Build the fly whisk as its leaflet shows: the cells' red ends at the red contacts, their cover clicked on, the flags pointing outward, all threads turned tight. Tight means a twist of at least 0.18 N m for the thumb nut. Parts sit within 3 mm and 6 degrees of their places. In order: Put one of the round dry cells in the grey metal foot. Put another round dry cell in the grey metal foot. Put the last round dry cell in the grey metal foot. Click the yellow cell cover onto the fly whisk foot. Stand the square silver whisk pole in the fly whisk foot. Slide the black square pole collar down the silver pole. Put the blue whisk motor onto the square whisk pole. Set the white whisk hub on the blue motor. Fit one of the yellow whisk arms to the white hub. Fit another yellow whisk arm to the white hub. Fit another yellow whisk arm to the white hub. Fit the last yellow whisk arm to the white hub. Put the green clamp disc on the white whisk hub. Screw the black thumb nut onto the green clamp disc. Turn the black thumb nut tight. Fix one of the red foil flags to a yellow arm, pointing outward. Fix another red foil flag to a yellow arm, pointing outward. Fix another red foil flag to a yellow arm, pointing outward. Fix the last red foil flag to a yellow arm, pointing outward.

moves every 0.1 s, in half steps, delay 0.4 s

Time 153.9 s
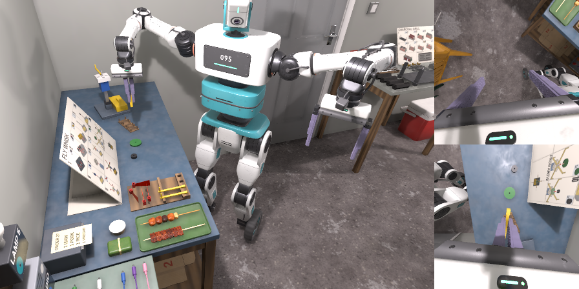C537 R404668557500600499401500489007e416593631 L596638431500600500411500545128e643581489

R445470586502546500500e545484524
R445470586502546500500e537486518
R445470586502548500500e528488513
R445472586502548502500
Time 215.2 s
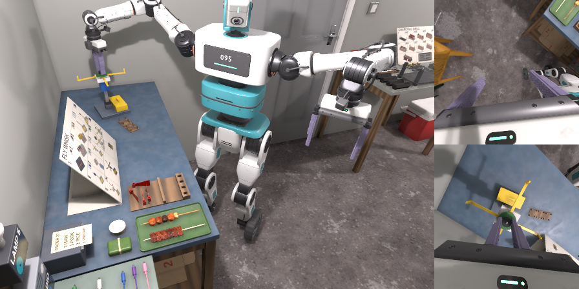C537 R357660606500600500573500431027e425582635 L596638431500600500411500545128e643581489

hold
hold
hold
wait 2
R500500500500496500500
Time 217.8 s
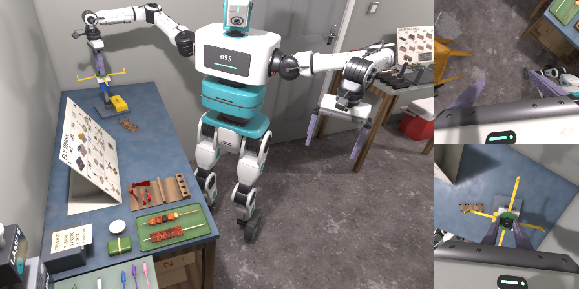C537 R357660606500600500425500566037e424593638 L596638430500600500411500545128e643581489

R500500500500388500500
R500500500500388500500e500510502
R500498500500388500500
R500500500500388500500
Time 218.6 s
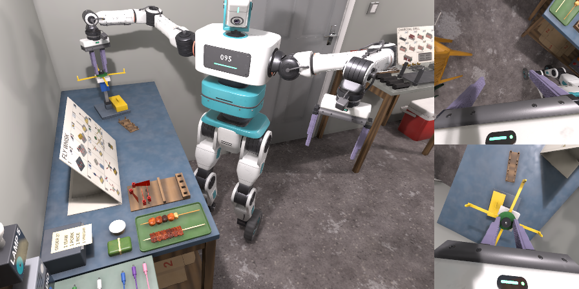C537 R357660606500600500446500416037e424596639 L596638431500600500411500545128e643581489

R500500500500460500500
hold
hold
hold
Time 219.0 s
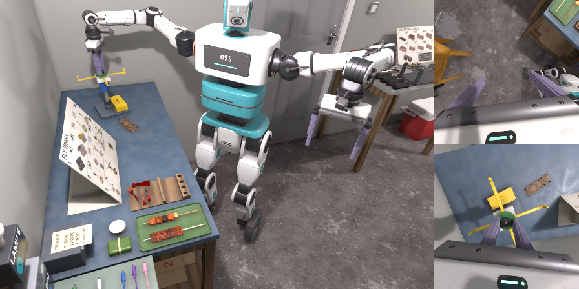C537 R357659606500600499514499401037e424597639 L596638431500600500411500545128e643581489

hold
hold
R500500500500500500492
hold
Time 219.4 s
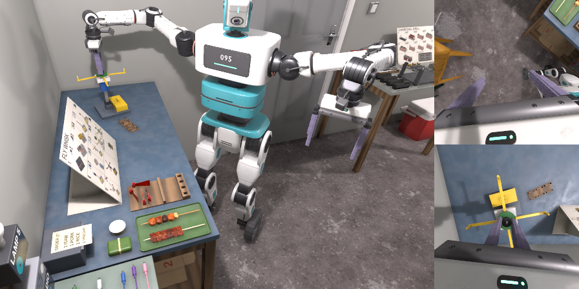C537 R357660606500600499519499402027e424597639 L596638431500600500411500545128e643581489

hold
R500500500500528500500
R500500500500560500500e500500500
R500500500500586500500
R500500500500604500500e500498500
R500500500500612500500
R500500500500612500500
R502500500500612500500e498494498
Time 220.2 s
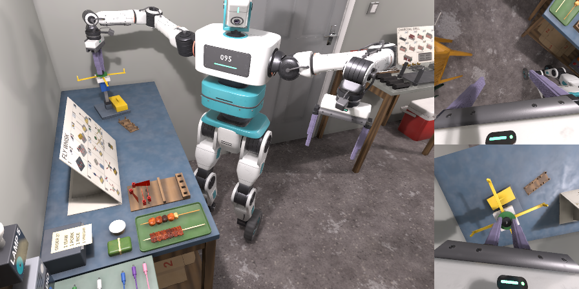C537 R357660606500600500479500402027e424596639 L596638431500600500411500545128e643581489

R502500498500614498500
R500500498498614498500
R500500500498612500500e500496500
R500500500500612500500
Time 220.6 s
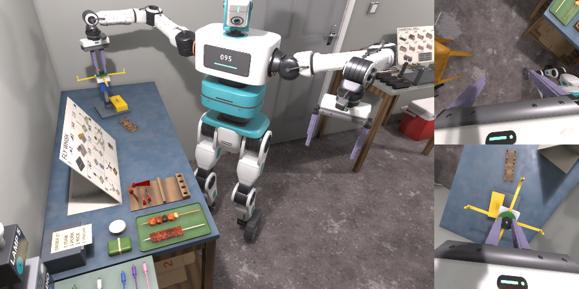C537 R357660606499600500413499452027e424595639 L596638431500600500411500545128e643581489

R500500500500614500500
R500500500500614500500e500494498
R502500500500612500500
R502500500498612500500
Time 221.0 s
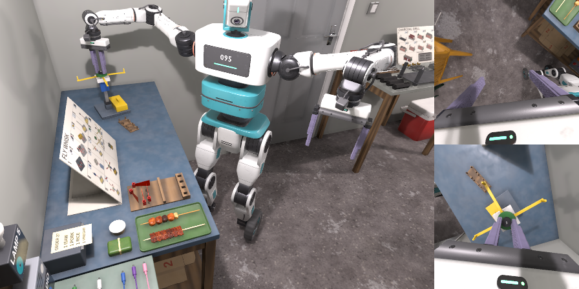C537 R357660606500600500406500535027e424593639 L596638431500600500411500545128e643581489

R500500500498614500500e498492498
R500500498500614500500
R500500498500612500500
R500500498498612500500e500492498
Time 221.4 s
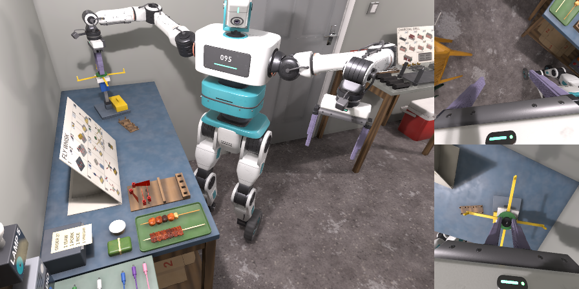C537 R357660606500600501456499590027e424592638 L596638431500600500411500545128e643582489

R500500498498614500500
R500500498498614500500
R500500500500612500500e502490498
R500500500500612500500
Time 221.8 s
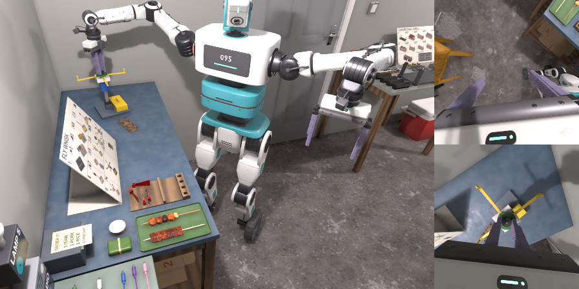C537 R357660606500600500549500587027e425589638 L596638430500600500411500545128e643581489

R498500500500614500500
R500500500500614500500e501488496
R500500500500610500500
R500500500500594500500
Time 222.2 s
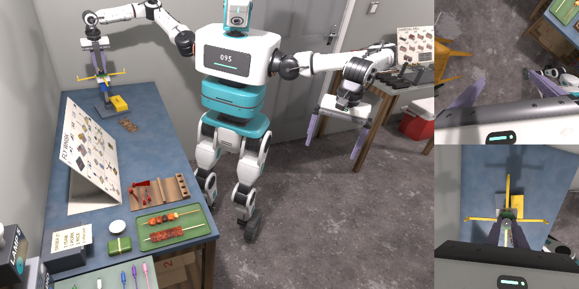C537 R357660606500600500598500520027e425586637 L596638431500600500411500545128e643581489

R500500500500572500500
R500500500500540500500
hold
hold
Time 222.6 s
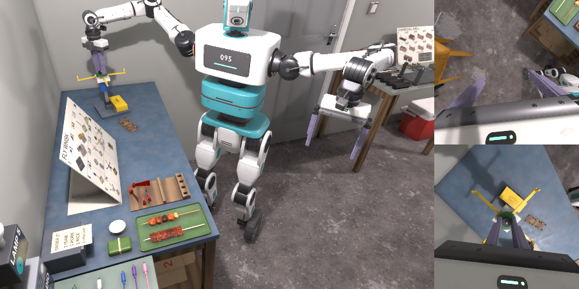C537 R357660606500600500582500443027e425583636 L596638431500600500411500545128e643581489

R500500500500500500510
hold
hold
hold
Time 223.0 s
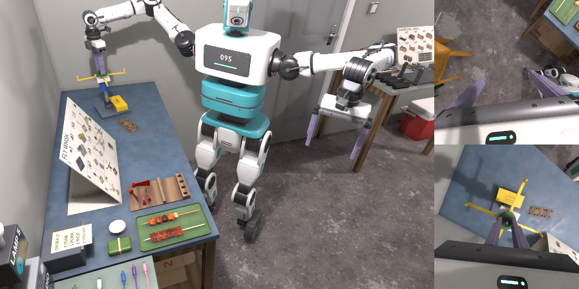C537 R357660606500600500571500429027e425582635 L596638431500600500411500545128e643581489

R500500500500494500500
R500500500500470500500e501510504
R500500500500444500500
R500500500500416500500
R500500500500396500500e499516506
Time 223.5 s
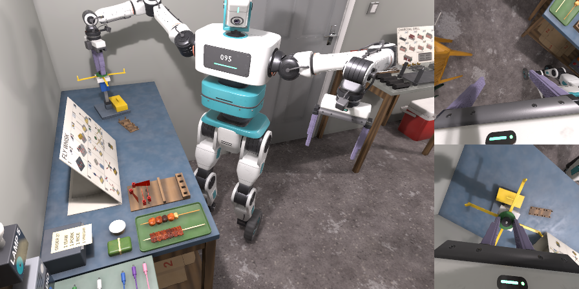C537 R357660606500600500571500429037e425582635 L596638431500600500411500545128e643581489

R500500500500390500500
R500500500500388500500
R500500500500386500500e501516506
R500500500500388500500
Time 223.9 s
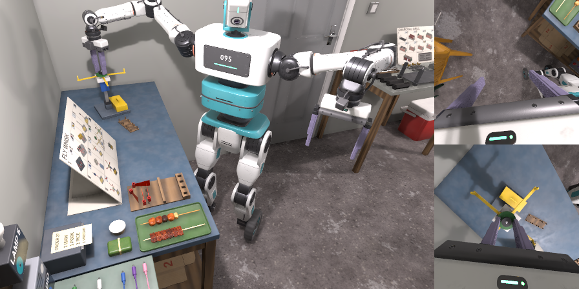C537 R357660606500600500596500473037e425585636 L596638431500600500411500545128e643581489

R500500500500388500500
R500500500500386500500e501514504
R500500500500386500500
R500500500500388500500
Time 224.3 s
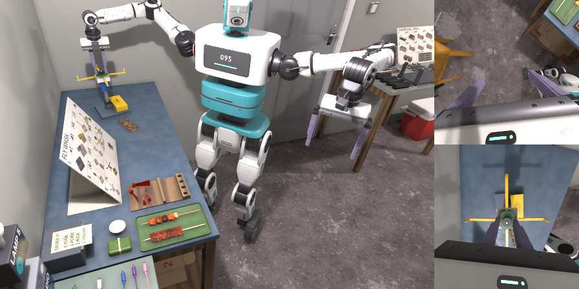C537 R357660606500600500589500546037e425587637 L596638431500600500411500545128e643581489

R500500500500388500500e501514504
R500500500500388500500
R500500500500388500500
R500500500500388500500
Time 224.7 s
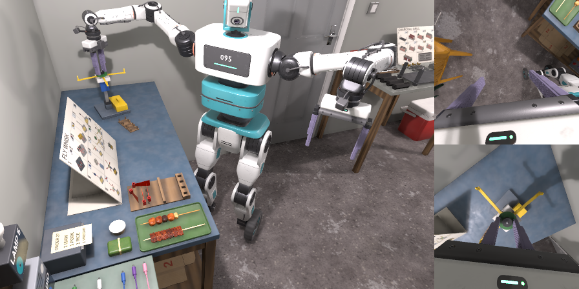C537 R357660606500600500512500599037e424590638 L596638431500600500411500545128e643581489

R500498500500388500500e498512502
R500500500500386500500
R500500500500386500500
R500500500500388500500e500510502
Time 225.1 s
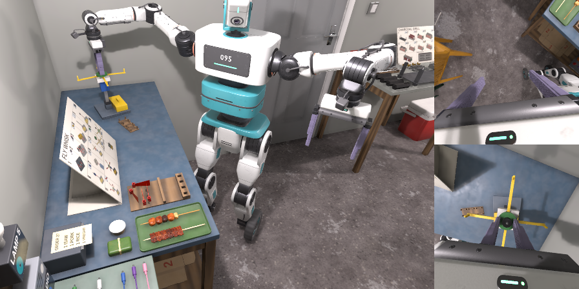C537 R357660606500600500441500581037e424592638 L596638431500600500411500545128e643581489

R500500500500388500500
R500500500500388500500
R500500500500388500500e496508499
R500500500500386500500
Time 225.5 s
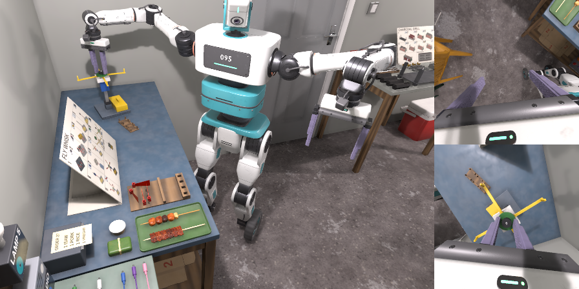C537 R357659606500600500400500497037e424595639 L596638431500600500411500545128e643581489

R500500500500386500500
R500500500502390500500e498508500
R500500500502406500500
R500500500500428500485
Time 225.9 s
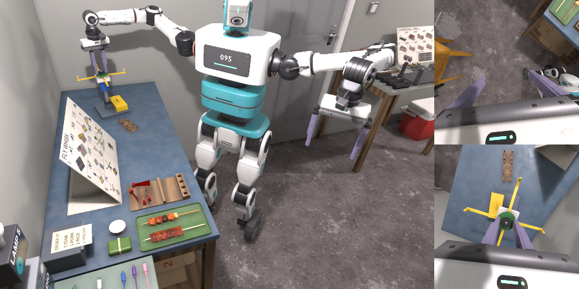C537 R357659606500600500429500430037e424596639 L596638431500600500411500545128e643581489

R500498500500460498500
hold
hold
hold
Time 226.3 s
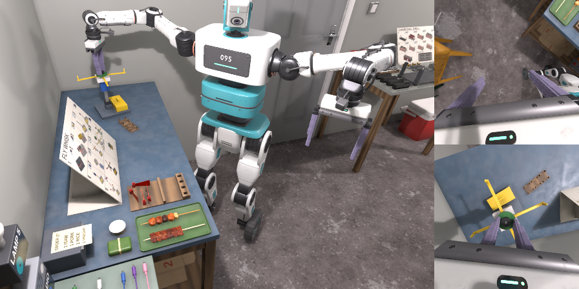C537 R357660606499600500508500400037e424597639 L596638431500600500411500545128e643582489

hold
hold
R500500500500500500493
hold
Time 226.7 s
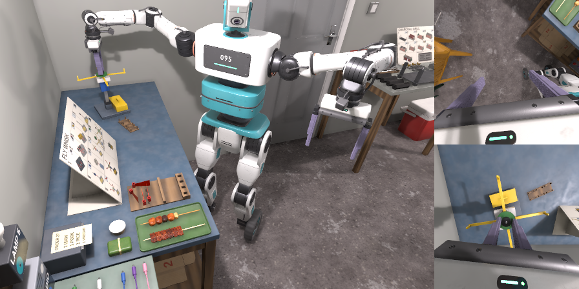C537 R357659606500600500519500402027e424597639 L596638431500600500411500545128e643581489

R500500500500500502504
hold
hold
hold
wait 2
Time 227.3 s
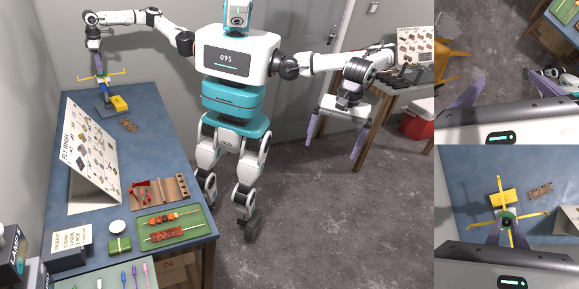C537 R357659606500600500519500402026e424597639 L596638431500600500411500545128e643581489

hold
R500500500500530500500
R500500500500560500500e498504500
R500500500500586500500
R500500500500604500500
R500500500498610500500
R500500500498612500500e502496500
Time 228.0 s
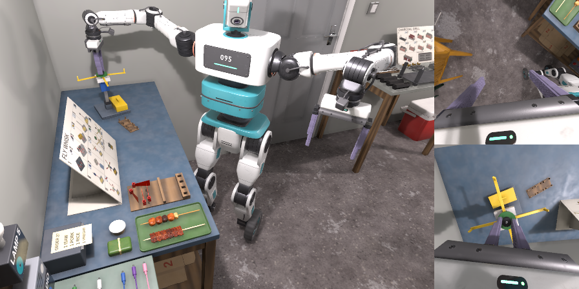C537 R357659606500600500497500400026e424597639 L596638431500600500411500545128e643581489

R500500500500614500500
R500500500500612500500
R500502500500612500500e502496500
R500502500500614500500
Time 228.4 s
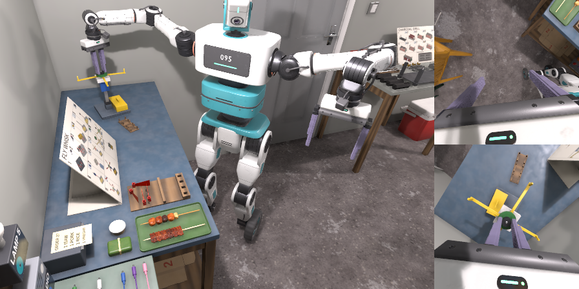C537 R357659606500600500425500434026e424596639 L596638431500600500411500545128e643581489

R500502500500614500500
R500502500498612500500e502494500
R500502500498612500500
R500502500500612500500
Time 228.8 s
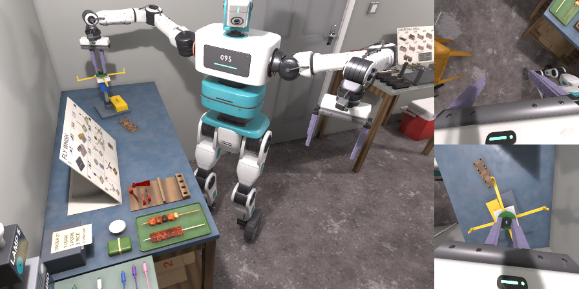C537 R357659606500600501401500514026e424594639 L596638431500600500411500545128e643581489

R500502498500614500500e500494498
R500502498500614500500
R500502500498612500500
R500502500498612500500e500490498
